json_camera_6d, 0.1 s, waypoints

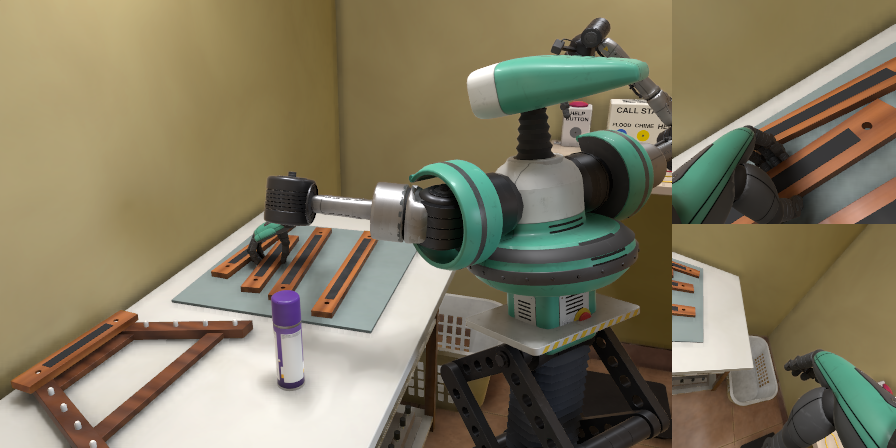R 548 -294 1588, 3 93 36, -49 -30 82, 96, tips 15 -12 123, 21 106 124, 4 106 125, -13 107 122, -28 104 102. L -170 90 1644, 4 89 46, 96 8 -25, 44, tips 16 -17 124, 21 -76 125, 4 -76 125, -13 -76 121, -28 -73 109. Base. Camera 698, -3 -93 -36
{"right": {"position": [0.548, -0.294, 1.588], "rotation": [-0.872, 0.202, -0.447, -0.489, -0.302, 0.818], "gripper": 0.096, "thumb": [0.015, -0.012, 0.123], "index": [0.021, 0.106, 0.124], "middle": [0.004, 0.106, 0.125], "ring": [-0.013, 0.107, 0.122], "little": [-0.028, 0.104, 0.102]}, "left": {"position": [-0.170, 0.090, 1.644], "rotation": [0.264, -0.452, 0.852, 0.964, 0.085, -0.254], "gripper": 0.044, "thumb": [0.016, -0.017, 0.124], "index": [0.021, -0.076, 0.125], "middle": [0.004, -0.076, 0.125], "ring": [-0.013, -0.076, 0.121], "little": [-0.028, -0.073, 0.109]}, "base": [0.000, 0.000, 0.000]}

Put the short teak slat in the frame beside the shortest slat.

{"right": {"position": [0.549, -0.295, 1.588], "rotation": [-0.871, 0.203, -0.447, -0.490, -0.301, 0.818], "gripper": 0.096, "thumb": [0.015, -0.012, 0.123], "index": [0.021, 0.106, 0.124], "middle": [0.004, 0.106, 0.125], "ring": [-0.013, 0.107, 0.122], "little": [-0.028, 0.104, 0.102]}, "left": {"position": [-0.181, 0.066, 1.624], "rotation": [0.273, -0.451, 0.850, 0.961, 0.095, -0.258], "gripper": 0.029, "thumb": [0.016, -0.034, 0.121], "index": [0.020, -0.067, 0.124], "middle": [0.004, -0.071, 0.124], "ring": [-0.012, -0.074, 0.122], "little": [-0.028, -0.073, 0.109]}, "base": [0.000, 0.000, 0.000]}
